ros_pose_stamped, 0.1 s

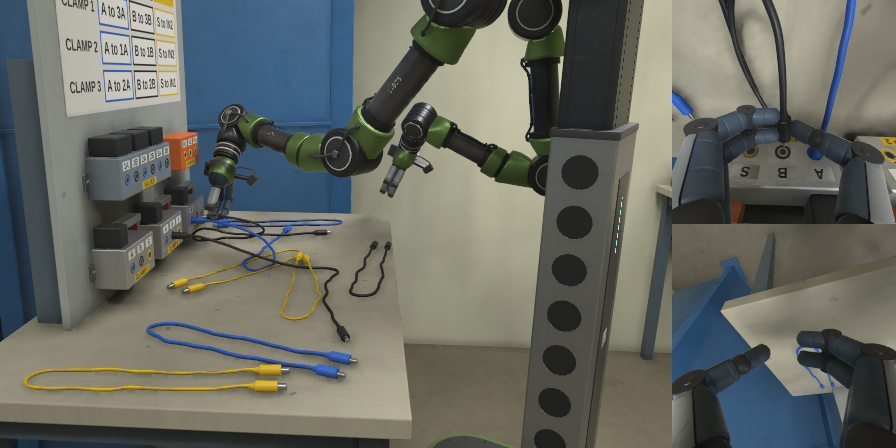R 432 -184 82, 36 13 -92, -34 94 0, 26, tips 0 -22 129, 12 21 131, -12 21 131. L 664 248 64, 17 8 -98, -44 90 0, 8, tips 0 13 129, 12 -12 130, -12 -12 130. Base. Camera -321 1254 405, 52 -82 -25, -84 -54 1
right_pose: {position: {x: 0.4323, y: -0.1841, z: 0.0815}, orientation: {x: -0.169, y: 0.966, z: 0.035, w: 0.194}}
right_gripper: {position: 0.0258}
right_thumb: {thumb_x: 0.0000, thumb_y: -0.0222, thumb_z: 0.1292}
right_index: {index_x: 0.0115, index_y: 0.0207, index_z: 0.1306}
right_middle: {middle_x: -0.0115, middle_y: 0.0207, middle_z: 0.1306}
left_pose: {position: {x: 0.6640, y: 0.2485, z: 0.0637}, orientation: {x: -0.223, y: 0.970, z: 0.022, w: 0.091}}
left_gripper: {position: 0.0075}
left_thumb: {thumb_x: 0.0000, thumb_y: 0.0127, thumb_z: 0.1287}
left_index: {index_x: 0.0115, index_y: -0.0124, index_z: 0.1299}
left_middle: {middle_x: -0.0115, middle_y: -0.0116, middle_z: 0.1304}
base: {forward: 0.0000, left: 0.0000, turn_left: 0.000}

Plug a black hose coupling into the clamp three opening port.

right_gripper: {position: 0.0263}
right_thumb: {thumb_x: 0.0000, thumb_y: -0.0224, thumb_z: 0.1293}
right_index: {index_x: 0.0115, index_y: 0.0214, index_z: 0.1307}
right_middle: {middle_x: -0.0115, middle_y: 0.0214, middle_z: 0.1307}
left_pose: {position: {x: 0.6710, y: 0.2527, z: 0.0654}, orientation: {x: -0.199, y: 0.976, z: 0.020, w: 0.091}}
left_gripper: {position: 0.0000}
left_thumb: {thumb_x: 0.0000, thumb_y: 0.0066, thumb_z: 0.1257}
left_index: {index_x: 0.0115, index_y: -0.0043, index_z: 0.1248}
left_middle: {middle_x: -0.0115, middle_y: -0.0065, middle_z: 0.1274}
base: {forward: 0.0001, left: 0.0000, turn_left: 0.000}
